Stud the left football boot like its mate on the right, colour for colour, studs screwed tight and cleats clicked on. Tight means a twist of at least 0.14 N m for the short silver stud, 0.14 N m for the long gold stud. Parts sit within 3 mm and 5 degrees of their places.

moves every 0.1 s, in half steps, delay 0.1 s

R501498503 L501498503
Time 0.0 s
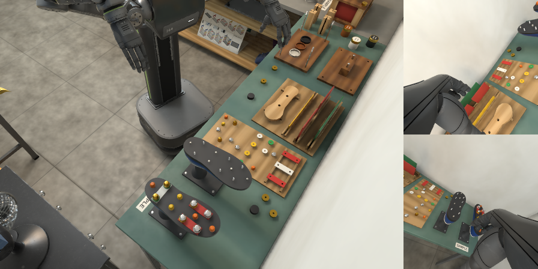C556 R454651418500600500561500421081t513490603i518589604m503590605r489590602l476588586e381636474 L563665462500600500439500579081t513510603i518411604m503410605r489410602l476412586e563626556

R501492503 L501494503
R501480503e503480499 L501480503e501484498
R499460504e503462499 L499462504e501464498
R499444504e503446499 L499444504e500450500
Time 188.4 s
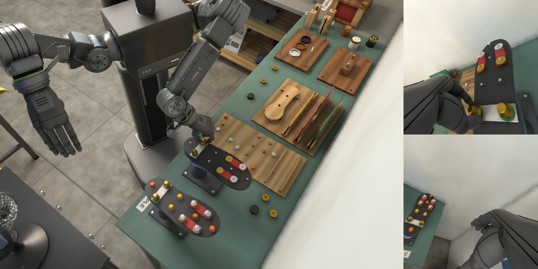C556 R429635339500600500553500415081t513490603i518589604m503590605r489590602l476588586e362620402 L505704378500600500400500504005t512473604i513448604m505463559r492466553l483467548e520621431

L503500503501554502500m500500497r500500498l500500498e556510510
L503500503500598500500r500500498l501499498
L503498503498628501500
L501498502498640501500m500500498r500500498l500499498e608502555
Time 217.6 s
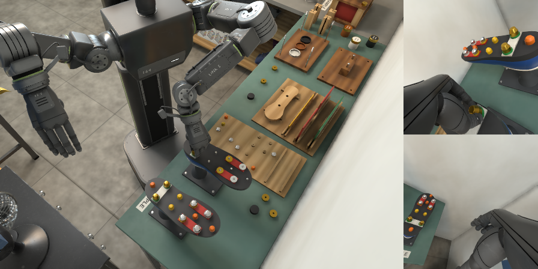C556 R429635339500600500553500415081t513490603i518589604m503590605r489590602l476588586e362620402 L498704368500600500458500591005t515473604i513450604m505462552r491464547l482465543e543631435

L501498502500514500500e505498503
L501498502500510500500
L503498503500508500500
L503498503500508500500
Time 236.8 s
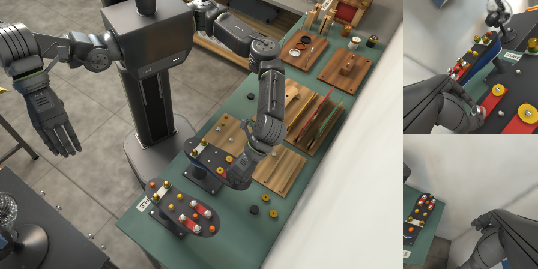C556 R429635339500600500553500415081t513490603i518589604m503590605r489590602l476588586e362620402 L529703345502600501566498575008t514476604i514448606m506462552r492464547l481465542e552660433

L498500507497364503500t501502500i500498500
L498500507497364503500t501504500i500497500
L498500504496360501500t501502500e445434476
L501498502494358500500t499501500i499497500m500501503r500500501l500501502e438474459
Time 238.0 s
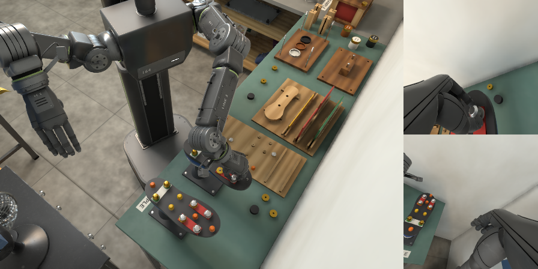C556 R429635339500600500553500415081t513490603i518589604m503590605r489590602l476588586e362620402 L529704346500600500401500514007t512476604i513449606m506464562r492466555l482467550e523641422

L500496503498616501500t501490497i502511496r500500498
L497496503498636501500t500491498i501509497m500500497r500500498l501499498e633506562
L497494503498644501500t500489497i502510497r500500498
L497496503498646501500t500488497i502512496m500500497r500500498l501499498
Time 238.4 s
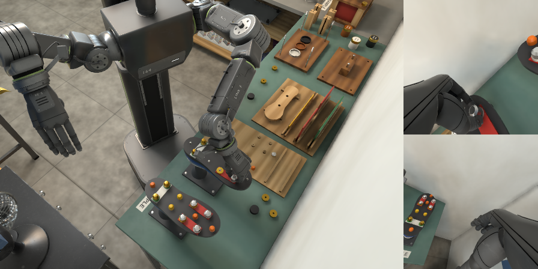C556 R429635339500600500553500415081t513490603i518589604m503590605r489590602l476588586e362620402 L529705346500600501428500569006t513475604i513449605m506464558r492466552l482467547e538638428

L498496504498646501500t500487496i502514495r500500498l500500498
L498496504498646501500t500487496i502516494m500500497r500500498l500500498
L500496503497644503500i503516494r500500498l500500498
L501494502497642503500m500500498r500500498
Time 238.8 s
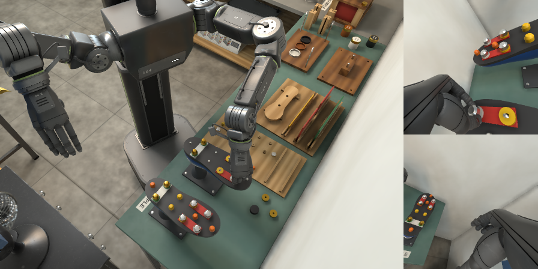C556 R429635339500600500553500415081t513490603i518589604m503590605r489590602l476588586e362620402 L528704346501600502503498600005t512474604i513448606m506464555r492466550l482466545e554645437

L503496503497642503500t502488496i503517494m500499498r500499498l500499499
L503496503498642504500e436566439
L500496503497612505500
L498496504t499489497i502515495
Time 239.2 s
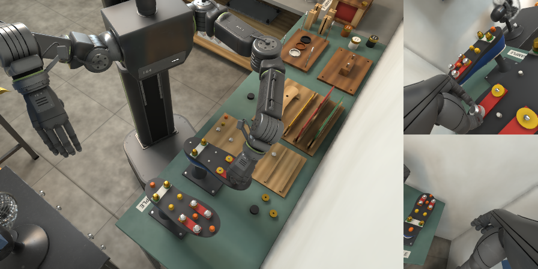C556 R429635339500600500553500415081t513490603i518589604m503590605r489590602l476588586e362620402 L528704345502600502574497568006t514474604i513449606m506463553r492465548l482465543e554660434

L500496506497496503500t499494499i501506498
L502496506500432500500t499499500i500499500
L502496506499388498500t500500499i500498500e561444555
L500498506497370500500t500501500i500498500
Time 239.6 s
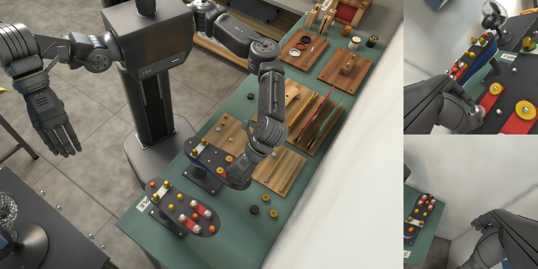C556 R429635339500600500553500415081t513490603i518589604m503590605r489590602l476588586e362620402 L529704345501600501570498571008t513475604i513447606m506463553r492465548l482465543e552661433

L497500505497364503500t500502500i500499500e501390526
L497500505497364503500t500504500i500497500
L500498506497362503500e450426479
L503496503497358500500t500502500i500496500m500501503r500500502l500501501e443468465
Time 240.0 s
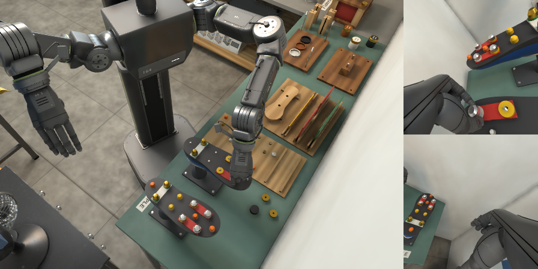C556 R429635339500600500553500415081t513490603i518589604m503590605r489590602l476588586e362620402 L528704346500600502501498600012t513478604i513444606m506463553r492465548l482465543e555645438

L503496500496356498500i500498499m500501506r500501505l500501503
L503496500497354497500m500501506e405500437
L501496502497354497500t499495500i500506500m499500507r500501506l500501506
L500500506502354496500t499490500i500508500e356510429
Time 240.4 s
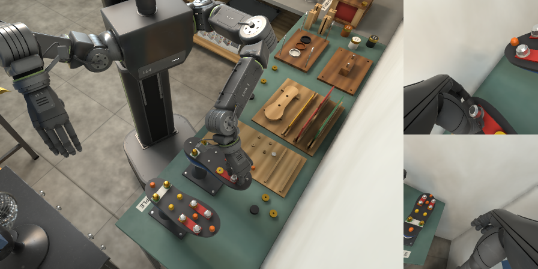C556 R429635339500600500553500415081t513490603i518589604m503590605r489590602l476588586e362620402 L529704346499600501428498569013t513479604i513442605m506464559r492466552l482466546e544641431

L497498505500378497500t500497500i500502500l500501503e351502441
L495494504499422496500t501494498i501503498m500500499r499499499l500500499
Lt502489496i501508496m500500497r500500497l501500498
Lt502487496i502510496
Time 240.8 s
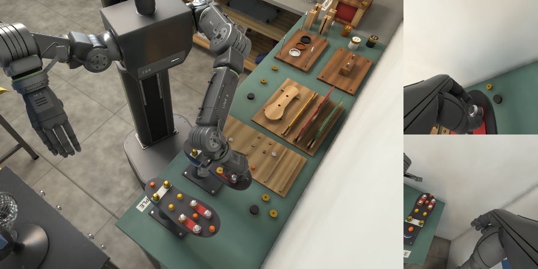C556 R429635339500600500553500415081t513490603i518589604m503590605r489590602l476588586e362620402 L528704346500600500401500514007t512475604i513447605m505464562r492466555l482467549e523641422

L501496504t501492498i501507498m500500497r500500498l501500498
Lt501491498i501508498m500500497r500500498
L500496503500508500500t501488496i501510497r500500498l500500498
L501498504500546500500t501487496m500500497r500500498l500500498e551486519
